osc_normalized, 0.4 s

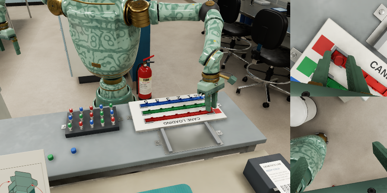R 319 -431 966, 0 0 -100, 0 -100 0, 110. L 296 655 891, 11 19 -98, 87 -49 0, 26. Base. Camera 1077 692 1457, -75 -32 -57, -39 92 0

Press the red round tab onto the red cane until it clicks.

[0.000, 0.000, 0.000, 0.000, 0.000, 0.000, -1.00, 0.014, 0.023, 0.044, 0.000, 0.000, 0.000, 0.53, 0.000, 0.000, 0.000]
